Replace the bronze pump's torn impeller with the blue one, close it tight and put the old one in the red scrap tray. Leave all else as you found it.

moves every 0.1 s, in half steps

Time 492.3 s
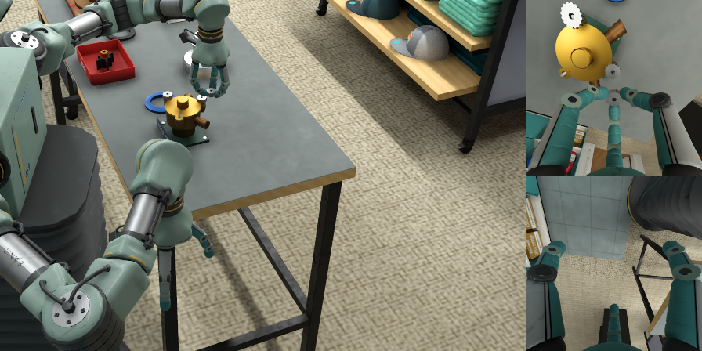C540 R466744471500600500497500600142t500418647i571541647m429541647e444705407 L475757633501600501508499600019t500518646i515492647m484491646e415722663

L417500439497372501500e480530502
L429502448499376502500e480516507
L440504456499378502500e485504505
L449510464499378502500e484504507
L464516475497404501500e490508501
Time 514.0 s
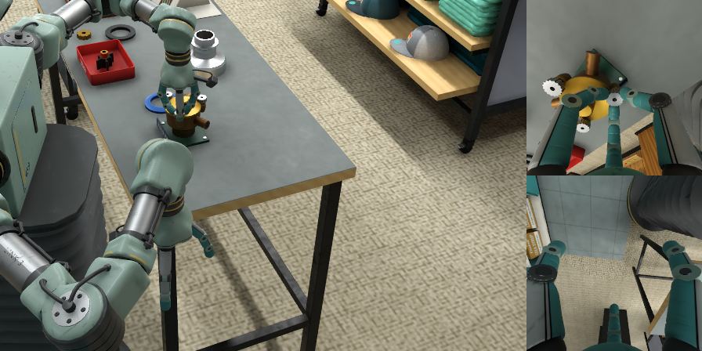C540 R467744471500600500497500600142t500418647i571541647m429541647e444705407 L458766621500600501501501400019t500518646i514491646m484490646e406712668

L498498496500654500500
L498496496499654502500
L498496496500654500500
L497496498500648500500
L497498498500606500500
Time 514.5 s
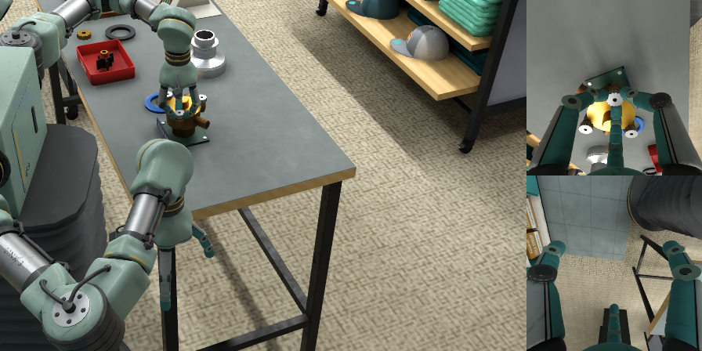C540 R467744471500600500497500600142t500418647i571541647m429541647e444705407 L458766621500600500416500445020t500518646i512489646m482494646e406710668

L497498498i491516492m517504492
L497500498499520502500
Lt500488495i491516492m518501493
hold
Lm519500492
Lt500494497i494507496m509501496
L497498501t500501500i499500500m500501500
L497496501t500502500i501499500m499500500
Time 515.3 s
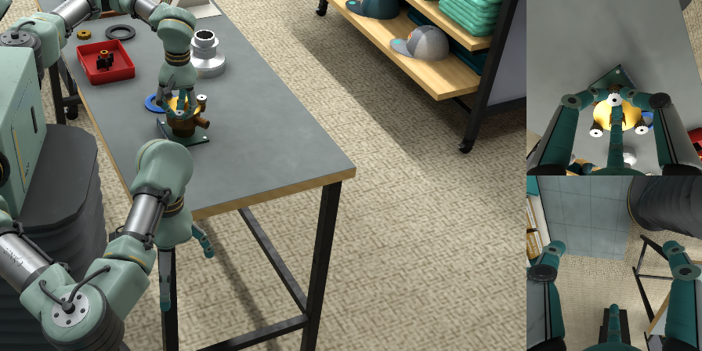C540 R466745471500600500497500600142t500418647i571541647m429541647e444705407 L458766621500600501405500468021t500518647i514489647m481494647e406709668

Lt500503500i502499500m498499500
L497488501t500504500i504499500m497498500
L498474499t500508500i509497500m493494500
L499450502t500515500i516493500m485487499
L496422507t500522500i521490500m482485500
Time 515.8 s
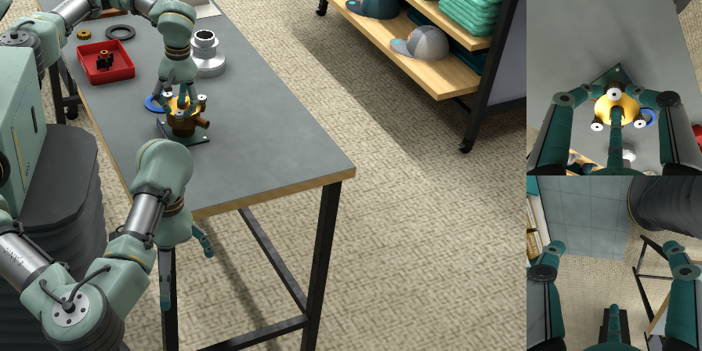C540 R466744471500600500497500600142t500418647i571541647m429541647e444705407 L458762621500600500405500468038t500527647i522486647m474489647e406708668

L489404524500492500500t500526500i524487500m479484500
L476398551500480500500m486490500
L463412580500460500500
L455436603500442500500
L451460615500428500500
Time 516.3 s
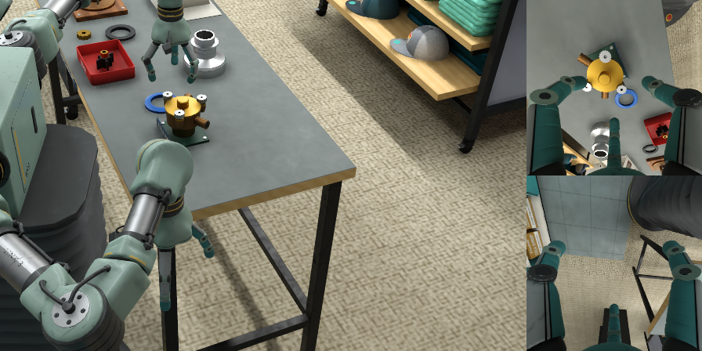C540 R466744471500600500497500600142t500418647i571541647m429541647e444705407 L452743635500600499416500446089t500553647i545474647m455474647e396703671

L452480616500420500500m499499500
L456490606502418501500
L463496589502418501500
L469496570502424501500
L476498553502438501500
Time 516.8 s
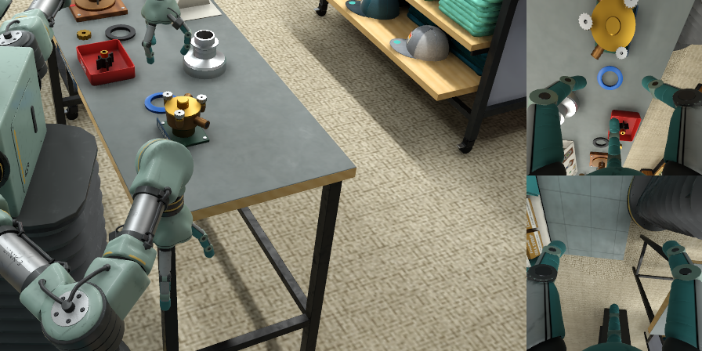C540 R466744471500600500497500600142t500418647i571541647m429541647e444705407 L444742655500600499459499409089t500553647i546473647m454474647e381706673

L483498534502456501500
L490498517
hold
hold
L499496497501500498500
hold
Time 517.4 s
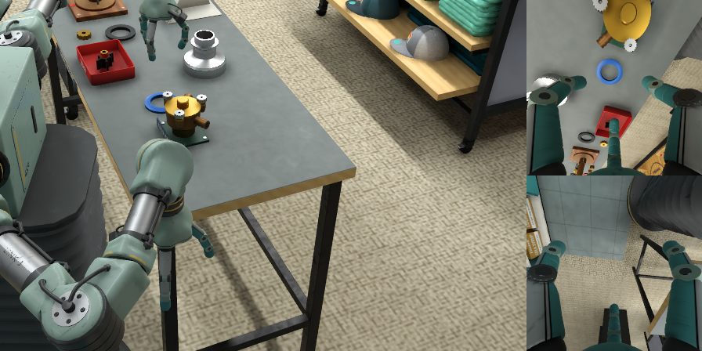C540 R467744471500600500497500600142t500418647i571541647m429541647e444705407 L443742659499600500473500404089t500553647i546473647m454474647e378706673

hold
L497496498
hold
hold
hold
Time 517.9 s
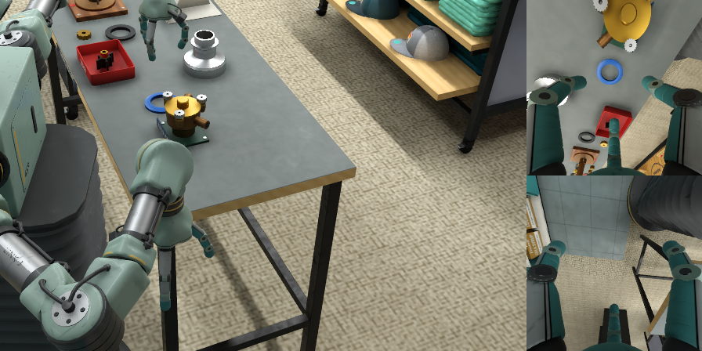C540 R466744471500600500497500600142t500418647i571541647m429541647e444705407 L443742659500600500473500404089t500553647i546473647m454474647e378706673

hold
hold
hold
hold
hold
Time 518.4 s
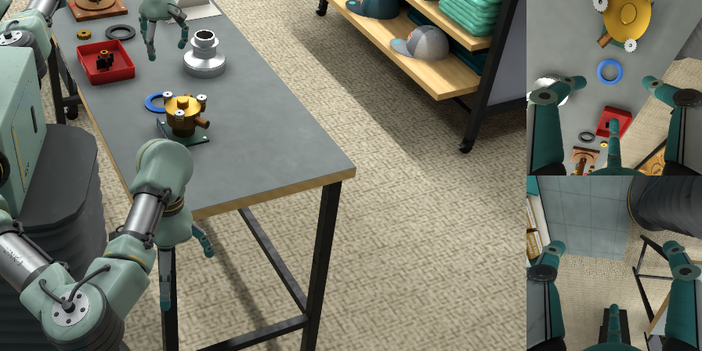C540 R466744471500600500497500600142t500418647i571541647m429541647e444705407 L443742659500600500473500404089t500553647i546473647m454474647e378706673

done
